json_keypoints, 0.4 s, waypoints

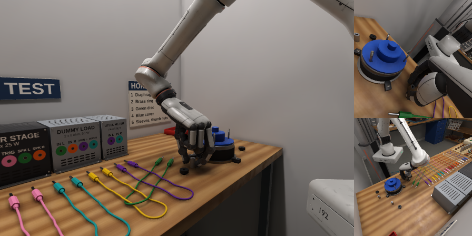R 396 -326 828, -1 0 -100, -91 42 1, 22, tips 21 45 177, 34 88 178, 9 88 177, -14 57 94, -30 56 85. Base. Camera 422 260 1038, 4 -99 -14, -100 -4 0
{"arm": {"points": [397.2, -326.4, 947.7, 415.4, -334.5, 827.5, 377.4, -317.1, 827.8], "thumb": [21.3, 44.9, 177.1], "index": [33.7, 87.8, 178.2], "middle": [8.5, 88.0, 177.4], "ring": [-14.2, 57.3, 94.1], "little": [-30.1, 55.5, 84.7]}, "base": [0.0, 0.0, 0.000]}

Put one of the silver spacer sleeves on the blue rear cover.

{"arm": {"points": [396.6, -326.4, 947.8, 408.8, -331.4, 827.8, 384.2, -320.3, 827.9], "thumb": [21.3, 53.9, 176.7], "index": [33.8, 80.2, 178.2], "middle": [8.5, 81.4, 178.0], "ring": [-14.3, 57.5, 94.0], "little": [-29.8, 55.4, 84.4]}, "base": [0.0, 0.1, 0.000]}
